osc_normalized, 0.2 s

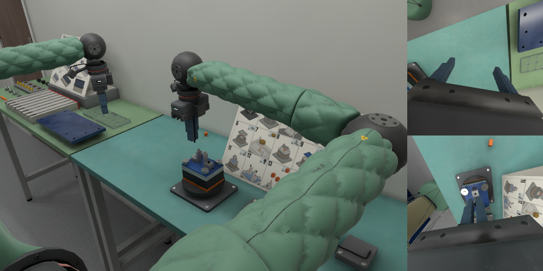R 744 72 1038, 0 0 -100, 97 -26 0, 7. L 784 460 1063, 0 0 -100, 71 71 0, 88. Camera 6 -388 1487, 77 44 -46, 47 -88 -5

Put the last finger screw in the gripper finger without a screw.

[0.001, 0.009, -0.106, 0.000, 0.000, 0.000, 1.00, 0.000, 0.000, 0.000, 0.000, 0.000, 0.000, -0.60]
